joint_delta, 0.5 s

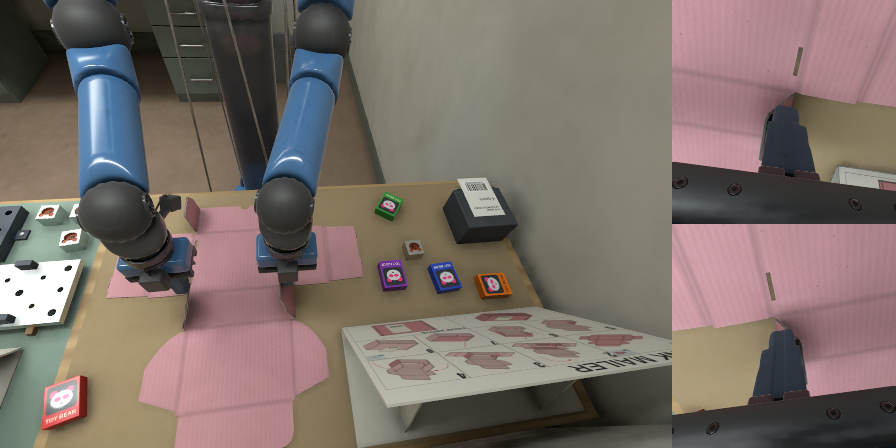R joints -14 19 65 1 -84 13, 535 -97 68, 0 2 -100, -1 100 2, 0. L joints -14 19 65 1 -84 14, 535 96 65, 0 -2 -100, 0 100 -2, 0. Torso joints 823. Base. Camera 790 111 623, -55 14 -83, 12 99 8

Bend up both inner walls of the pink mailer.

R621361680521454384542 L619357685519454383558 B500500500
